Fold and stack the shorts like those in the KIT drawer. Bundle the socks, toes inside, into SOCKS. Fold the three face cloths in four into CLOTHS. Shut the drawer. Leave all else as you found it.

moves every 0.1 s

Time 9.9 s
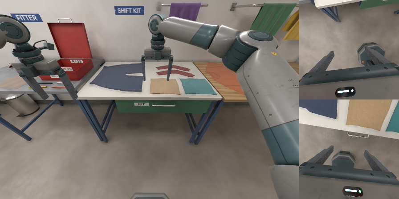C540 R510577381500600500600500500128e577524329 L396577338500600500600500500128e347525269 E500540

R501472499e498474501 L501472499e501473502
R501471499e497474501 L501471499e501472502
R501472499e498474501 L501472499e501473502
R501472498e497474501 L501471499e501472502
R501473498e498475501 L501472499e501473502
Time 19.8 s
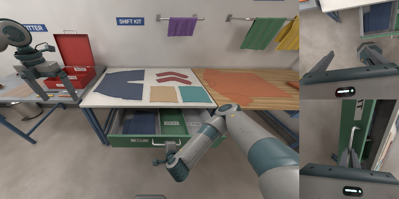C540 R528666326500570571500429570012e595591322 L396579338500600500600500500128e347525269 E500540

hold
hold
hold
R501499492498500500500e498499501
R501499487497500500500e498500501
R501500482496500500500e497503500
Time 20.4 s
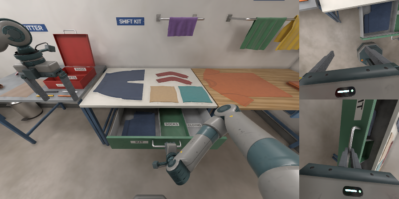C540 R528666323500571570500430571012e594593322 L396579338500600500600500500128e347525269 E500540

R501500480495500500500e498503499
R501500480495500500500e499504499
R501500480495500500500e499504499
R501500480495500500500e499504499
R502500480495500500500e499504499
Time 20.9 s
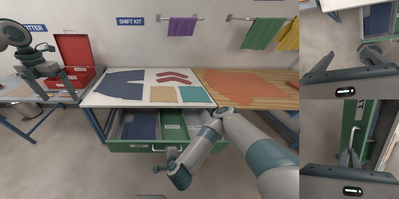C540 R528666316500575566500434575012e593595321 L396579338500600500600500500128e347525269 E500540

R502500480495500500500
R502500480495500500500
R502500485
hold
hold
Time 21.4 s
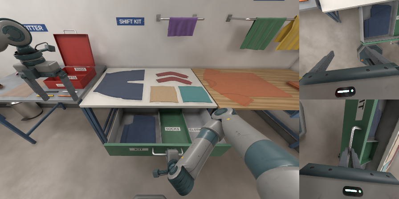C540 R528666311500578563500437578012e592597321 L396579338500600500600500500128e347525269 E500540

hold
R502500497498500500510
R501500497497500500518
R501500497496500500500
R500500499495500500500
R500501499490500500500
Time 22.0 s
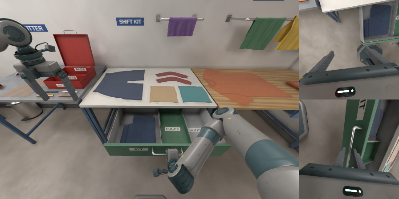C540 R528666311500580560500440580030e593596321 L396579338500600500600500500128e347525270 E500540

R501501498485500500500
R501500497480501501500
R501499496478500501500e524465502
R500497495477500501500e522463503
R500495495477500501500
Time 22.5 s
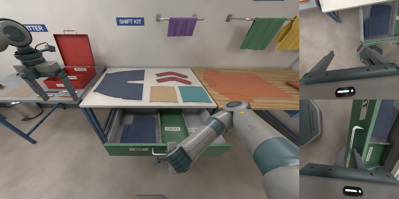C540 R528666310501591541500459591030e601585322 L396579338500600500600500500128e347525270 E500540

R500488494480500501500
R500481495483500501500
R500471494486500500500
R500465494488500500500
R500471495491500500500
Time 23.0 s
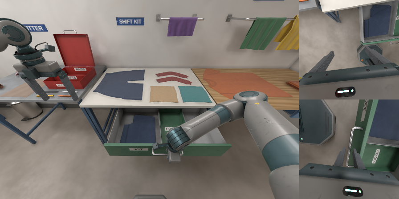C540 R528658308500599515500485599030e606572323 L396579338500600500600500500128e347525270 E500540

hold
hold
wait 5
R501500499
hold
hold
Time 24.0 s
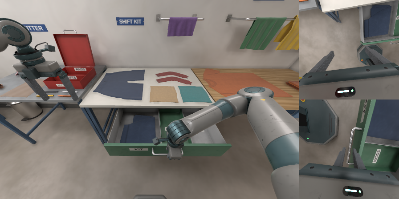C540 R528654307500599511500489599030e607568323 L396579338500600500600500500128e347525270 E500540

R507489510499500500508 L507503502500507500500
R512478522498500500517 L513508506500515500500
R516469532 L519512509500521500500
R517467534497500500508 L522513510500523500500
R517466534497500500500 L522513510500523500500
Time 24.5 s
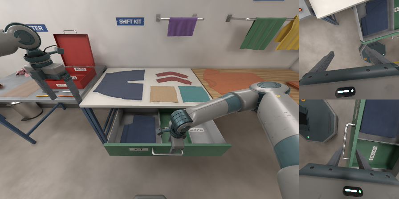C540 R532647315500600508500492600055e614560321 L400582340500600499598500481128e349525274 E500540

R516467533497500500509 L523513510501523500500e511498520
R516468532497500501500 L524513510501523500500e512497520
R516469531497500500508 L524514510501523500500
R516470530497500500500 L525514511500523500500
R515471530497500500508 L525514511500523500500
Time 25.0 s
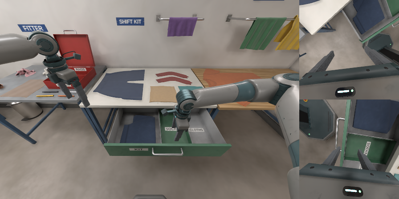C540 R538634329500600504500496600072e621550316 L409588345500600500587500451128e353525281 E500540

R515473529497500500500e508481493 L526514511500523500500
R514474528498501500508 L527514511501523500500
R514476526 L528514511501524500500
R514477525499500500508 L528514511501524499500e517501523
R514477525 L529514511500523499500
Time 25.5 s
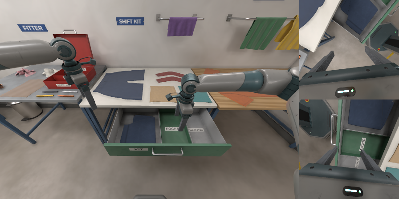C540 R544624340500600500500500600095e624543313 L420594350500600500566500425128e359525290 E500540

R514478525500500500508 L530514511500523500500
R513479525 L531514511500523500500
R513479524501500500508 L532514512501523500500
R512480523 L532514512501523500500
R512481522500500500508 L533515512500523500500
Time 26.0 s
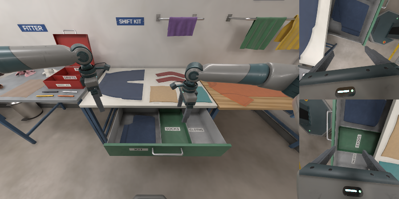C540 R549616350500600500500500600111e625540312 L432600355500600500539500408128e367527300 E500540

R512482521 L534515512500523500500
R511483521500500500508 L535515512500523499500e527506526
R511484520 L536514512501523499500
R510485518 L534514511501522499500
R507489512 L525510508501516500500
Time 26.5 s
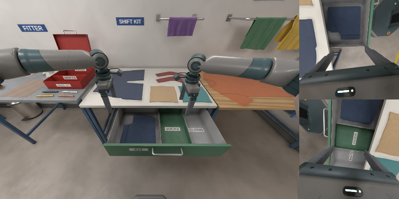C540 R553610358499600500500500600127e624538311 L444606359500600500511500401128e377529310 E500540

hold
hold
hold
hold
hold
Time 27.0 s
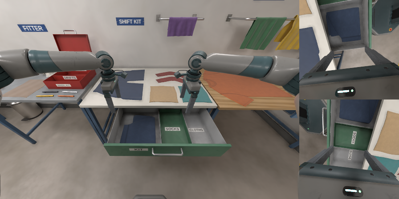C540 R554608361500600500500500600127e624537312 L449608361500600500500500400128e380530312 E500540

hold
hold
L500498498
hold
R499499499
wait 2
B501501500
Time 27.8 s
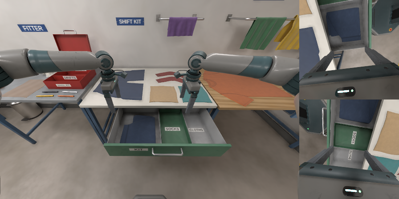C540 R554608361500600500500500600127e624537312 L449608361500600500500500400128e380530312 E500540

B506505500
B513511500
L498501501 B519518500
B525523500
B531528500
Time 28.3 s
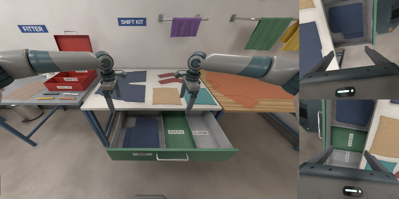C540 R554608361499600500500500600127e623537312 L449608361499600500500500400128e379530313 E500540

B537533500
B542538499
B545541499
B548543499
B551545500
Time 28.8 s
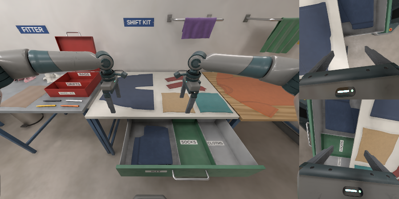C540 R554608361500600500500500600127e624537312 L449608361500600500500500400128e380530312 E500540

B553547500
B553548500
B553548499
B553547499
B551546499
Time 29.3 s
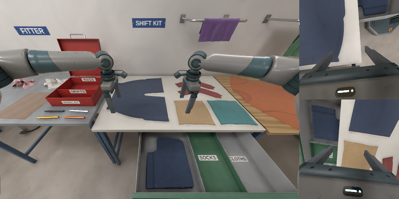C540 R554608361500600500500500600127e627537309 L449608361500600500500500400128e382530309 E500540

B548543500
B544540500
B540536500
B535532499
B530527500
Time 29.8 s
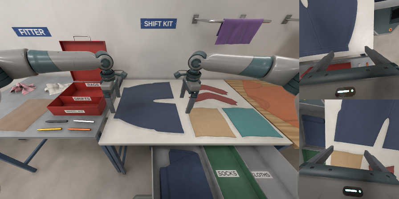C540 R554608360500600500500500600127e626537310 L449608361500600500500500400128e382530310 E500540

B524522500
B518516500
B511510500
hold
hold
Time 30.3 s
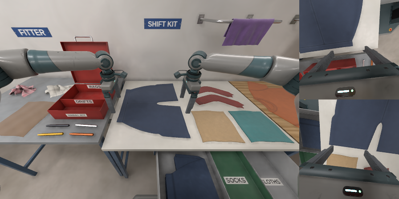C540 R554608360500600500500500600127e625537311 L449608361500600500500500400128e380530311 E500540

hold
hold
hold
R499500500
hold
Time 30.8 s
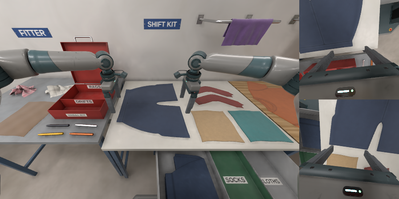C540 R554608361500600500500500600127e624537312 L449608361500600500500500400128e380530312 E500540

hold
hold
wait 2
E500508
E500526
E500544
